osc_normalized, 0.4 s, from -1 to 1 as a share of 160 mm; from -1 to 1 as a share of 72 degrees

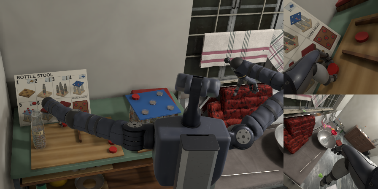R 522 -397 303, 0 0 -100, 38 -92 0, 96, tips 15 -12 123, 21 106 124, 4 106 125, -12 107 122, -28 104 102. L 590 612 27, 0 0 -100, -92 40 0, 35, tips 15 -20 124, 24 -70 125, 6 -70 125, -10 -40 64, -21 -40 58. Base. Camera -1039 299 1255, 84 -7 -53, -5 -100 5

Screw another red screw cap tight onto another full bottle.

[0.000, 0.000, 0.000, 0.000, 0.000, 0.000, -1.00, 0.000, 0.000, 0.000, 0.000, 0.000, 0.000, 0.000, 0.000, 0.000, 0.000, 0.000, 0.000, 0.000, 0.000, 0.000, -0.031, -0.079, 0.276, 0.006, 0.001, 0.075, 0.58, -0.001, 0.001, 0.001, 0.000, 0.000, 0.000, 0.000, 0.013, 0.001, 0.001, 0.001, -0.028, -0.003, 0.002, -0.019, 0.000, 0.000, 0.000]
